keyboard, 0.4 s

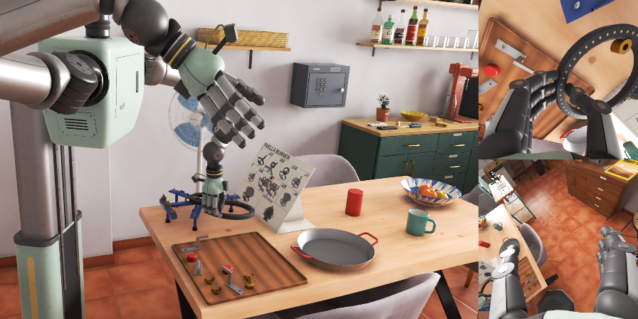R 32 148 760, 80 60 1, -13 19 -97, 126, tips 0 -75 145, 23 74 147, 0 74 147, -23 74 147. L -44 661 1491, 8 99 10, 53 -13 84, 11, tips 0 18 145, 23 -8 145, 0 -11 145, -23 -8 145. Base. Camera 789, 2 29 96, 100 -6 0

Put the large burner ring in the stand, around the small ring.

L> a7 r7 w43 i1 q17 j1 x11 thumb 0 -1 -1 middle 0 -1 0 ring 0 -1 1
